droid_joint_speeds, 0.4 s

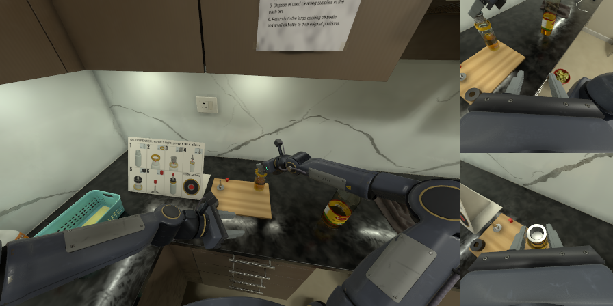R joints 37 32 49 98 128 -19 6, 623 -186 190, 71 35 -62, 44 -90 0, 40. L joints -13 1 16 136 61 20 84, 316 -31 210, 29 -76 -58, -93 -37 2, 52. Torso joints 510. Base. Camera 59 -4 679, 80 -3 -59, -4 -100 0

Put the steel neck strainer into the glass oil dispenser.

[-0.08, -0.01, -0.14, 0.04, -0.08, 0.09, 0.13, 0.69, 0.00, 0.00, 0.00, 0.00, 0.00, 0.00, 0.00, 0.52, 0.000, 0.000, 0.000, 0.000]
